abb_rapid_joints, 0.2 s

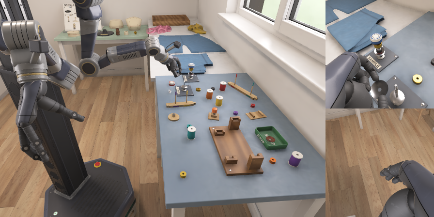R joints -76 39 86 140 -54 -97 64, 347 -275 254, 52 20 -83, -15 -94 -32, 96, tips 15 -12 123, 21 106 124, 4 106 125, -13 107 122, -28 104 102. L joints 4 -6 23 106 -26 -67 81, 385 452 92, 43 4 -90, 10 -99 0, 16, tips 17 -25 106, 17 -68 108, 6 -44 66, -10 -41 60, -21 -41 54. Torso joints 652. Base. Camera 713 -522 591, -33 75 -57, 92 40 -1
T_ROB_R: MoveAbsJ [-76.3,38.8,86.4,140.4,-54.3,-97.1,63.6], vmax, fine, tool0;
T_ROB_R: g_MoveTo 96.0;
T_ROB_R: Set_thumb [14.9,-12.0,123.1];
T_ROB_R: Set_index [21.1,105.6,124.2];
T_ROB_R: Set_middle [3.9,106.3,125.3];
T_ROB_R: Set_ring [-12.5,106.7,121.6];
T_ROB_R: Set_little [-28.1,104.4,102.2];
T_ROB_L: MoveAbsJ [3.9,-5.9,23.2,106.4,-26.1,-66.8,81.3], vmax, fine, tool0;
T_ROB_L: g_MoveTo 15.7;
T_ROB_L: Set_thumb [17.4,-25.2,106.4];
T_ROB_L: Set_index [17.1,-68.0,107.8];
T_ROB_L: Set_middle [6.3,-43.7,66.2];
T_ROB_L: Set_ring [-10.2,-40.7,59.6];
T_ROB_L: Set_little [-21.5,-40.7,53.9];
Set_torso [652.3];
Set_base [0.0,0.0,0.0];

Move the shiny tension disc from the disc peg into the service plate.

T_ROB_R: MoveAbsJ [-76.2,38.9,86.3,140.2,-54.4,-97.1,63.6], vmax, fine, tool0;
T_ROB_L: MoveAbsJ [3.7,1.2,23.1,101.1,-28.9,-69.6,79.1], vmax, fine, tool0;
T_ROB_L: g_MoveTo 12.2;
T_ROB_L: Set_thumb [17.0,-26.9,105.4];
T_ROB_L: Set_index [17.1,-64.8,106.4];
T_ROB_L: Set_middle [6.3,-43.7,66.7];
T_ROB_L: Set_ring [-10.4,-40.8,59.6];
T_ROB_L: Set_little [-20.7,-40.4,54.0];
Set_base [0.2,-0.1,0.0];
